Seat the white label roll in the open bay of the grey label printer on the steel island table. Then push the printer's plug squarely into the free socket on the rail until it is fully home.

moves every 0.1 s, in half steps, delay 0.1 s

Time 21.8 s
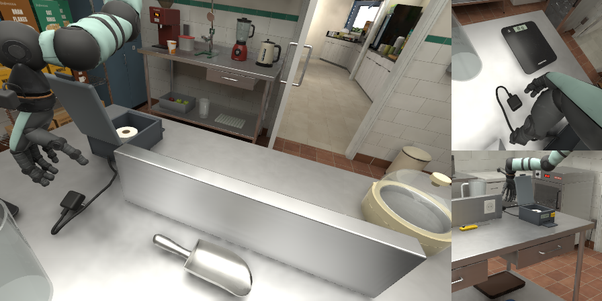C535 R420583336552585498416552486082t515498625i525595626m505595625r485596622l462594607e429518416

hold
Rt500499500i500502500m500501500r500498500
Rt500496500i501505500m500503500r502482497l502493502
Rt500492499i501508499m500507500r504457482l507467500
Rt500491499i501508499m500509500r504449458l511446480
Rm500508500r502466452l509453455
Rr501486466l504478453
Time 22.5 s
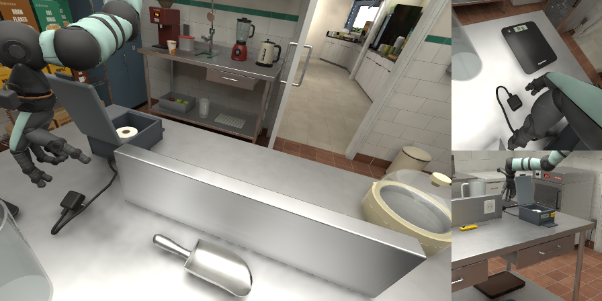C535 R421583336552585498416552486096t515490623i526605625m505603625r489545593l472548599e429518416

Rl500499474
Rr500499493l500501493
Rr500501496l500500497
Rr500501497
hold
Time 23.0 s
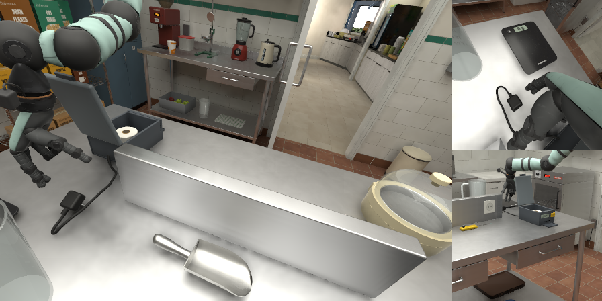C535 R421583336552585498416552486096t515488623i526604625m505606625r489540567l473537561e429518416

hold
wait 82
R500504500499500506500t500509502i500497501m500497500
R500510498498502510500t500512502i499494501m500494500
R501510496498502512500t500514501i499491500m500490500
R498510498498502512500t500512500i499491499m500489500
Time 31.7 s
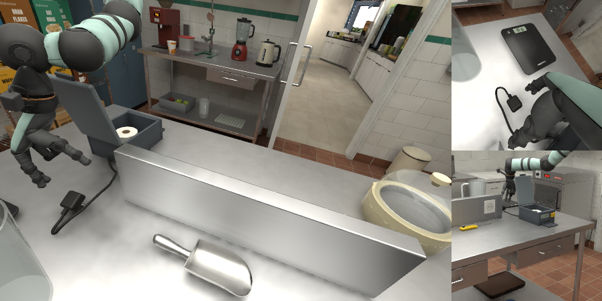C535 R420585335548588497413547487088t515497625i525599626m505602625r489540566l473537559e431518416

R500510498498502512500t500510500i499492499m500489500
R500512498498502512500t500506500i499491500m500489500
R501510496498504512500t500506500i499494500m500489500
R501510496498504512500t500504500i500495500m500495500
R501510496498502512500i500495500m500495500
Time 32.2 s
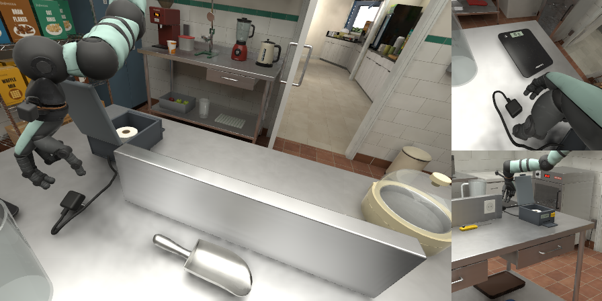C535 R420587335539592495408538488062t515509624i524586625m505586625r489540566l473537559e434517415

R500512498498502512500t500503500i500498500m500499500
R500512498498502512500t500510499i500495500m500495499r500500498l500501499
R500512498498502512500t500499500i500499500m500499500r500500499l500500501
R500510498498502512500t500498500r500500501l500500501
R500512498498502512500r500500501
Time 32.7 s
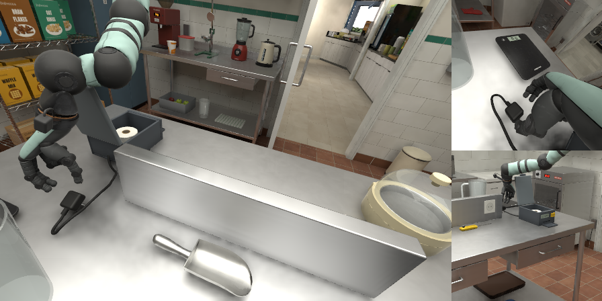C535 R420591334528596493404527489048t515517624i524581625m505580625r489540565l473538559e437515414

R503520496498502510500
R505528495499502508500
R507534497499502506500
R507536497
R505530497
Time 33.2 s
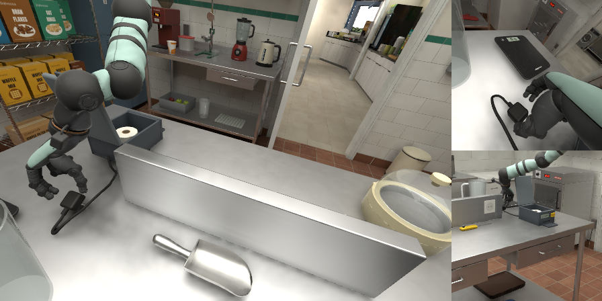C535 R420597333520598491402519491054t515512624i524581625m505581625r489540566l473538560e440512412

R505522497
R504512499
R500504500
hold
hold
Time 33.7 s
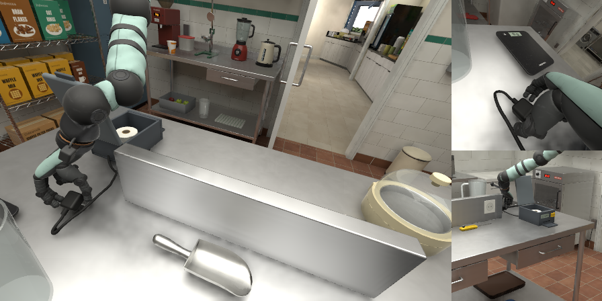C535 R421602332519598491402519491054t515512624i524581625m505581625r489540566l473538560e440510409

Rt500502500i500498500m500498500
Rt500505500i500495500m500495500
Rm500495500
Rt500505500i500495500m500495500
Rt500504500i500495500m500495500
Rt500504500i500495500m500495500
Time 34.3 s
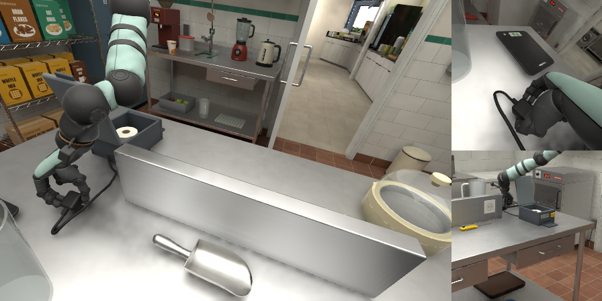C535 R421602332520598491402519491043t515517624i523576625m505575625r489540566l473538560e440510409

Rt500499500i500499500m500495500
Rm500495500
Rm500495500
Rm500495500
Rm500495500
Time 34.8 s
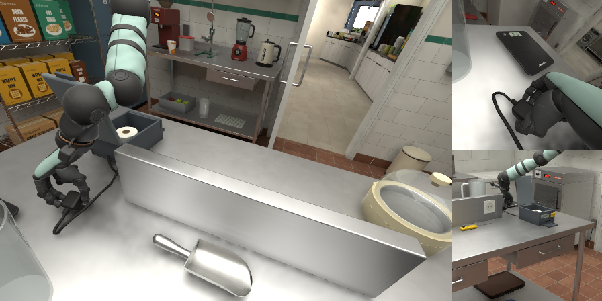C535 R421602332520598491402519491039t515517625i523574626m505567626r489540566l473538560e440510409

Rt500510498i500495499m500496498l500500499
Rt502532492i499485497m500487494r500500497l500500498
Rt505549480i498476493m500479489l500500497
Rt506551476i498474491m500474486r500500497
Rt507551475i498473490m500472485r500500497l500500498
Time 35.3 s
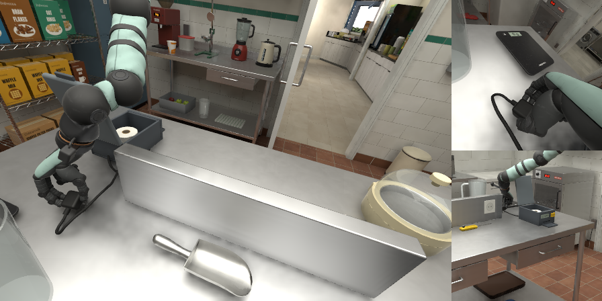C535 R421602332520598491402519491032t514522624i523571625m505567625r489540564l473538557e440510409

Rt508550475i498473490m500471485r500500497l500500498
Rr500500497l500500498
Rt510550474r500500497l500500498
R500496500
R501474496500496500500m500470484r500501497l500501498
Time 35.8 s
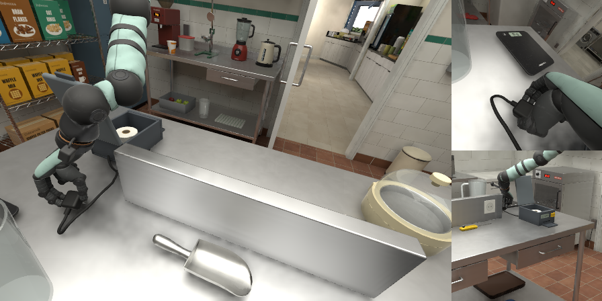C535 R421602332520598491402519491031t512522624i523570625m505567626r489540559l473538555e440510409

R501452492502492502500
R501448482503484505500
R502452472507474509500t510550475r500501499l500501498
R503458470508470511500
R504464472508470511500
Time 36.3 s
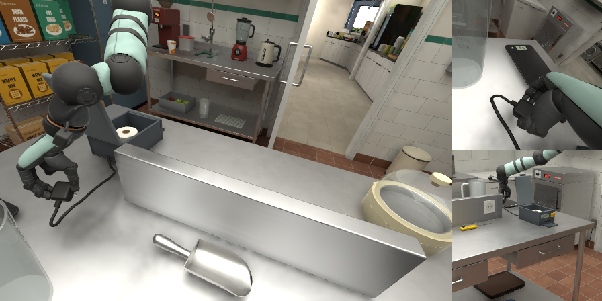C535 R421590328515599498404514476031t513522624i523570625m505567626r488542556l473539552e441509409

R503470478508470511500
R507472481506470511500
R506474485506470513500
R506474487506470513500t511550474r500501500l500501499
R508474489506470513500
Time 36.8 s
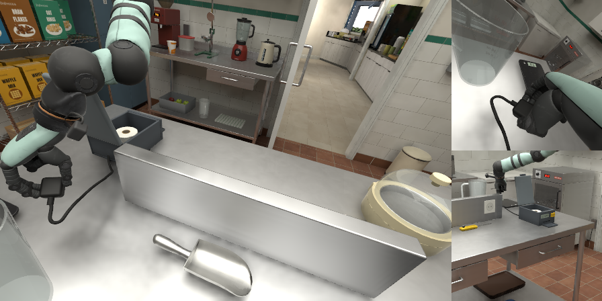C535 R422583323503600508414506450031t513522624i523570625m505567626r488542556l472539551e443504406

R509478495506470513500
R510480500504472515500
R510480502504472515500
R512480504506470515500
R511482508506470515500
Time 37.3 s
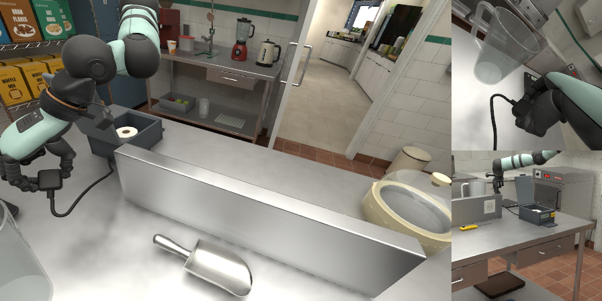C535 R424576323486598511431499427031t516522624i523571625m505566626r488543556l472540550e446508409

R514482514504472513500
R514484516504472513500
R513486520504470515500
R515486523504470515500
R516486527504470515500t506551474m500472484
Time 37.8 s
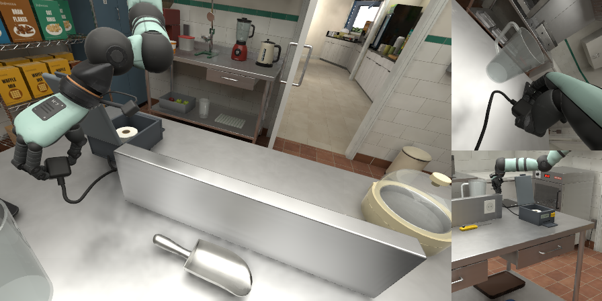C535 R427572327470595509455494411031t517522624i523571625m505565626r488543556l472540550e447517419

R518486529504470515500
R517488533504470515500
R519488535502470514500
R520488538502470514500
R520490540504470515500
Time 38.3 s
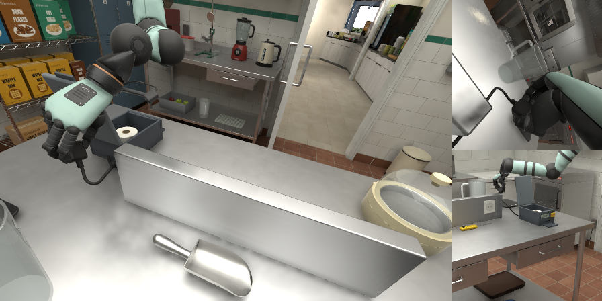C535 R432567336455589500484492402031t517522624i523571625m505566626r488543556l472540550e446527432

R522490542504470513500
R525492545504470513500t505551474
R527492547502470514500
R529492547502470514500
R529494549504470513500
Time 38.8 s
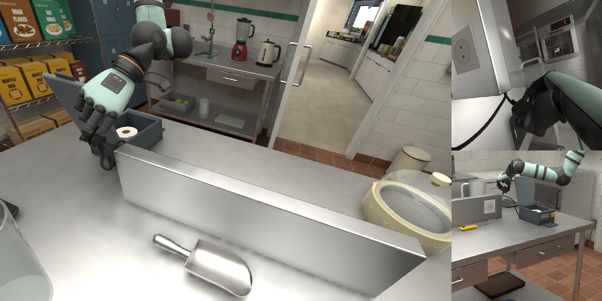C535 R438564349444582486517495402031t517522624i523571625m505566626r488543556l472540550e442536450

R531494547504470513500
R533494548502470512500
R535496548502470512500
R535500546502470514500
R536500542502470514500
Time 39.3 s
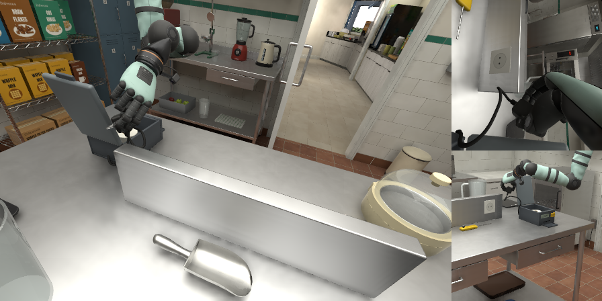C535 R447563360440575472543500409031t516522624i523571625m505566626r488543556l472540550e439539461

R536502538502470514500
R539506537502470514500
R541510533502470514500
R542514527500470514500
R544518519500470514500
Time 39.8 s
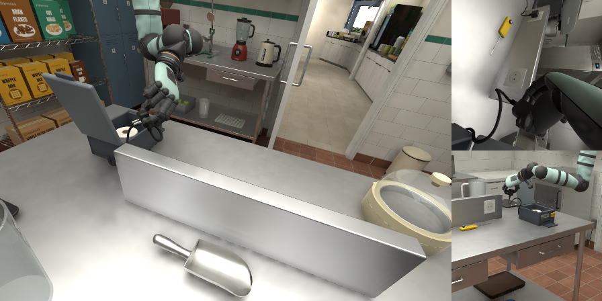C535 R459564370441566453568510428031t515522624i523571625m505566626r488543556l472540550e432542473

R544522513500470514500
R548530506500470514500
R545538497499470516500
R545546483498470514500
R543556470496470512500t506550475
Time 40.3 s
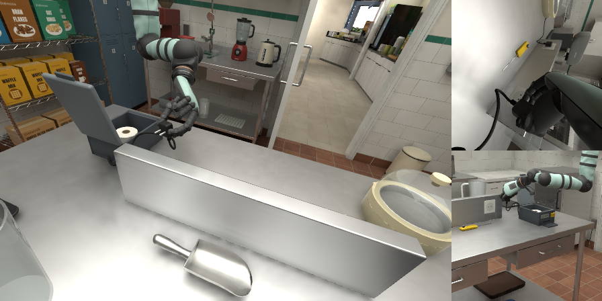C535 R471572370447558438583520447031t515522624i523571625m505566626r488543556l472540550e430542475

R535564457498472510500
R527564448499476508500
R513548445497482504500
R499530453498490502500
R495514467500496500500
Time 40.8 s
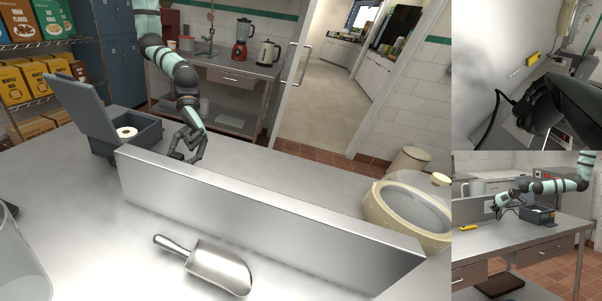C535 R479587357456552427590526465031t514522624i523570625m505566626r488543556l472540550e432541471

R497504481
R495502491
R498500498500498500500
hold
hold
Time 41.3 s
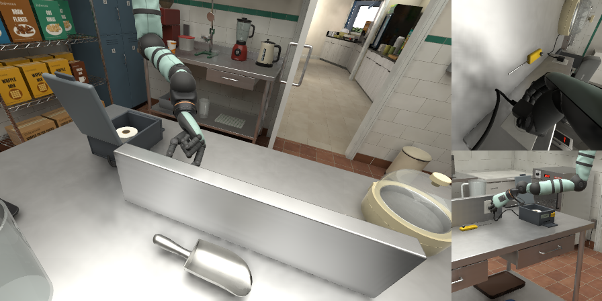C535 R478588354458552426591526467031t514522624i523570625m505566626r488543556l472540550e433541468

R497498491499498504500
R496498487499496506500
R496498485499496504500
R494500487499498504500
R494500487
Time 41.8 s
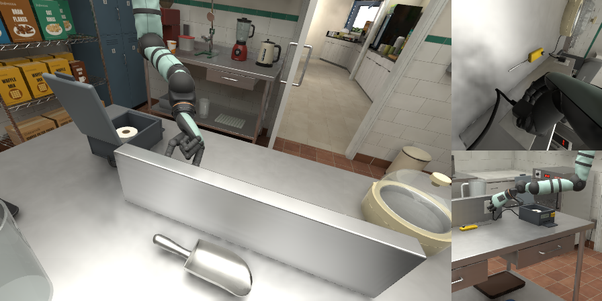C535 R477588351458550425590529469031t514522624i523570625m505566626r488543556l472540550e434541466

R498500489
hold
R498498498
hold
hold
R497500491
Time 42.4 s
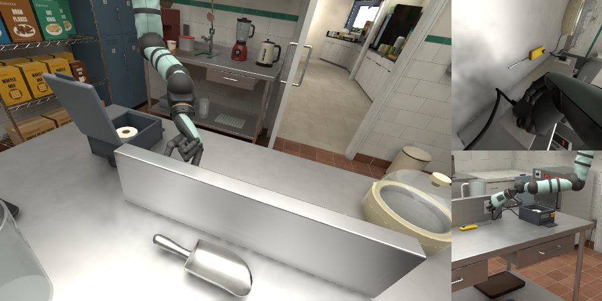C535 R477588350457550425590529469031t514522624i523571625m505566626r488543556l472540550e434541465

R494500485
R493498481
R491498478
R492498476
R491498470
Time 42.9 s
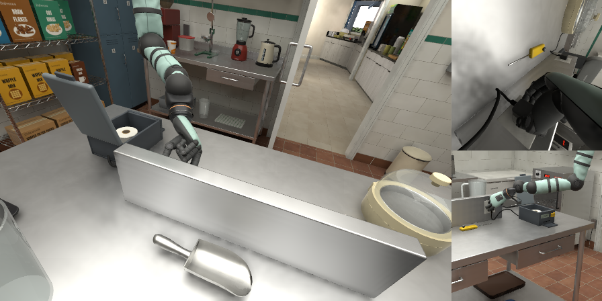C535 R476588347458551425590529469031t515522624i523570625m505566626r488543556l472540550e435540464

R487498466498500500500t506551474m500473486
R484498459
R483496457
R481496452
R479494452
